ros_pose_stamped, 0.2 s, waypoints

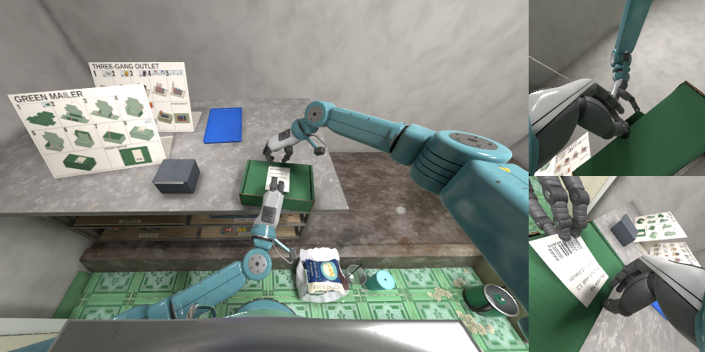R 584 -50 940, 17 -1 -98, 6 100 0, 27, tips 15 26 124, 21 69 125, 4 67 125. L 451 -42 947, 89 -17 -43, -42 9 -90, 17, tips 15 -29 124, 21 -61 125, 4 -61 125. Base. Head 0 50. Camera 132 0 1392, 64 0 -77, 0 -100 0
right_pose: {position: {x: 0.5841, y: -0.0495, z: 0.9398}, orientation: {x: 0.029, y: 0.996, z: -0.005, w: 0.087}}
right_gripper: {position: 0.0269}
right_thumb: {thumb_x: 0.0153, thumb_y: 0.0263, thumb_z: 0.1244}
right_index: {index_x: 0.0215, index_y: 0.0691, index_z: 0.1253}
right_middle: {middle_x: 0.0042, middle_y: 0.0674, middle_z: 0.1253}
left_pose: {position: {x: 0.4514, y: -0.0418, z: 0.9471}, orientation: {x: -0.533, y: 0.655, z: -0.411, w: 0.343}}
left_gripper: {position: 0.0169}
left_thumb: {thumb_x: 0.0149, thumb_y: -0.0291, thumb_z: 0.1242}
left_index: {index_x: 0.0211, index_y: -0.0612, index_z: 0.1253}
left_middle: {middle_x: 0.0036, middle_y: -0.0607, middle_z: 0.1249}
base: {forward: 0.0000, left: 0.0000, turn_left: 0.000}
head: {pan: 0.000, tilt: 0.879}

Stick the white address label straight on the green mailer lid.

right_pose: {position: {x: 0.5853, y: -0.0520, z: 0.9322}, orientation: {x: 0.030, y: 0.996, z: -0.013, w: 0.087}}
right_gripper: {position: 0.0292}
right_thumb: {thumb_x: 0.0155, thumb_y: 0.0260, thumb_z: 0.1238}
right_index: {index_x: 0.0210, index_y: 0.0734, index_z: 0.1263}
right_middle: {middle_x: 0.0042, middle_y: 0.0671, middle_z: 0.1254}
left_pose: {position: {x: 0.4364, y: -0.0372, z: 0.9369}, orientation: {x: -0.448, y: 0.746, z: -0.417, w: 0.263}}
left_gripper: {position: 0.0157}
left_thumb: {thumb_x: 0.0161, thumb_y: -0.0308, thumb_z: 0.1239}
left_index: {index_x: 0.0211, index_y: -0.0604, index_z: 0.1254}
left_middle: {middle_x: 0.0036, middle_y: -0.0603, middle_z: 0.1249}
